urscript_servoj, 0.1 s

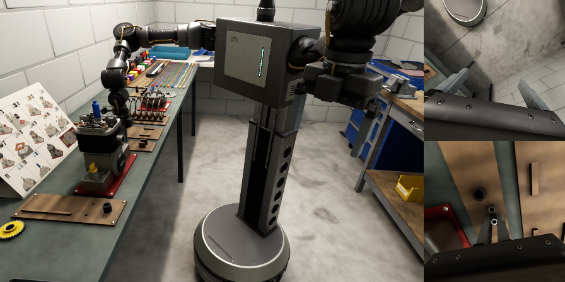R joints 89 46 -123 99 -57 -6 6, 481 -368 842, 0 0 -100, -70 -72 0, 12. L joints -20 135 20 103 -72 39 126, 439 486 1226, 0 0 -100, 0 100 0, 110. Torso joints 794. Base. Camera 878 670 1442, -58 -65 -49, -76 65 5
servoj([1.5483, 0.8027, -2.1399, 1.7257, -0.9922, -0.1035, 0.1007]) # right
rq_move(227) # right
servoj([-0.3445, 2.3634, 0.3510, 1.7964, -1.2584, 0.6855, 2.1922]) # left
rq_move(0) # left
set_torso([0.794])
set_base([0.000, 0.000, 0.0000])

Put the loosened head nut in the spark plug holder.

servoj([1.5462, 0.8047, -2.1399, 1.7227, -0.9893, -0.0992, 0.0958]) # right
rq_move(255) # right
servoj([-0.3463, 2.3649, 0.3517, 1.7950, -1.2581, 0.6865, 2.1923]) # left
set_base([0.000, 0.000, 0.0002])
